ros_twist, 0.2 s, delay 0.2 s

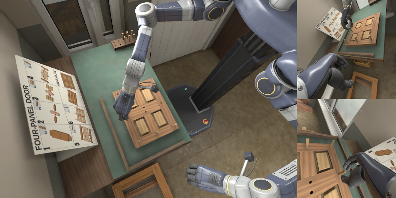R 598 27 94, 3 3 -100, 74 67 4, 21, tips 15 29 124, 24 65 125, 6 65 125, -10 41 65, -21 39 59. L 434 385 143, 0 0 -100, -71 70 0, 45, tips 14 -17 125, 21 -78 126, 4 -77 126, -13 -78 122, -28 -80 109. Base. Camera 657 256 825, -23 -32 -92, -90 42 8

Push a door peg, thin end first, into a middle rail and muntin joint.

right_twist: {linear: {x: -0.055, y: -0.150, z: 0.061}, angular: {x: -0.01, y: 0.00, z: 0.10}}
right_gripper: {position: 0.021}
right_thumb: {thumb_x: 0.000, thumb_y: 0.000, thumb_z: 0.000}
right_index: {index_x: 0.000, index_y: 0.000, index_z: 0.000}
right_middle: {middle_x: 0.000, middle_y: 0.000, middle_z: 0.000}
right_ring: {ring_x: 0.000, ring_y: 0.000, ring_z: 0.000}
right_little: {little_x: 0.000, little_y: 0.000, little_z: 0.000}
left_twist: {linear: {x: 0.000, y: 0.002, z: -0.001}, angular: {x: 0.00, y: 0.00, z: 0.00}}
left_gripper: {position: 0.045}
left_thumb: {thumb_x: 0.000, thumb_y: 0.000, thumb_z: 0.000}
left_index: {index_x: 0.000, index_y: 0.000, index_z: 0.000}
left_middle: {middle_x: 0.000, middle_y: 0.000, middle_z: 0.000}
left_ring: {ring_x: 0.000, ring_y: 0.000, ring_z: 0.000}
left_little: {little_x: 0.000, little_y: 0.000, little_z: 0.000}
cmd_vel: {linear: {x: 0.000, y: 0.000}, angular: {z: 0.00}}
